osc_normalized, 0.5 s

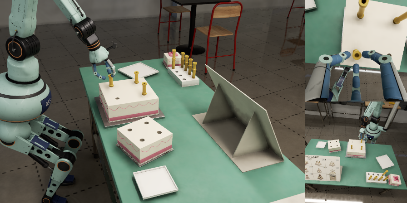R 381 -65 168, 33 12 -94, -2 -99 -13, 34, tips 0 -25 146, 22 12 147, -22 13 146. Base. Camera 617 -1393 779, -1 87 -50, 100 2 1

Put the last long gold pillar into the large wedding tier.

[0.252, 0.341, 0.242, 0.071, -0.059, 0.090, 0.51, 0.000, 0.000, 0.000, 0.000, 0.000, 0.000, 0.000, 0.000, 0.000, 0.000, 0.000, 0.000]
